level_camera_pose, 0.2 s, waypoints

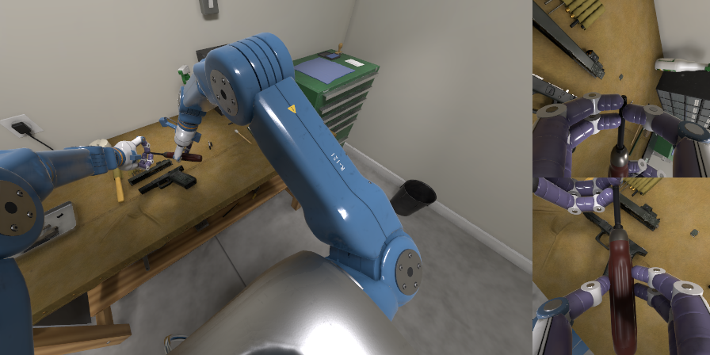R -312 472 475, -46 89 -1, 8 5 99, 22, tips 0 -20 145, 12 19 146, -12 19 146. L -435 473 485, 2 63 77, 10 -77 63, 0, tips 0 10 130, 12 -6 131, -12 -7 131. Camera 620, 1 79 62, 100 -1 0
R422618369454589499508505599022t500500500i500500500m500500500 L391618371502563577510423563000t500500500i500500500m500500500

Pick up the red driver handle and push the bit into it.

R421618369453588499508505600007t500528486i500478491m500478491 L391618371502564577510423563000t500484487i500514491m500515490
